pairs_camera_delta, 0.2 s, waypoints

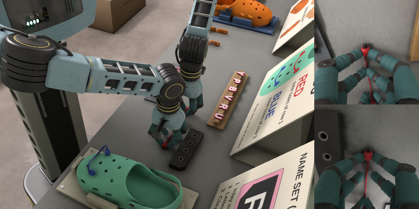R 32 95 912, 3 67 74, -93 -26 27, 11, tips 19 -11 132, 19 16 132, -19 15 131, -19 -12 131. L 84 22 988, -5 76 64, 82 40 -40, 6, tips 19 9 130, 19 -13 130, -19 -5 130, -19 5 130. Base. Camera 718, 0 -72 -69

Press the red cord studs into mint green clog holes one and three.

R: position x=-1 y=+1 z=+2 rotation rx=+0.1 ry=+0.0 rz=+0.1 grip=-1 thumb thumb_x=+0 thumb_y=+1 thumb_z=-1 index index_x=+0 index_y=+0 index_z=-1 middle middle_x=+0 middle_y=-8 middle_z=+0 ring ring_x=+0 ring_y=+8 ring_z=+0 | L: position x=+0 y=+0 z=+0 rotation rx=+0.2 ry=-0.2 rz=+0.1 grip=-6 thumb thumb_x=+0 thumb_y=-21 thumb_z=-12 index index_x=+0 index_y=+33 index_z=-21 middle middle_x=+0 middle_y=+30 middle_z=-22 ring ring_x=+0 ring_y=-30 ring_z=-22 | base forward=+0 left=+0 turn_left=+0.0
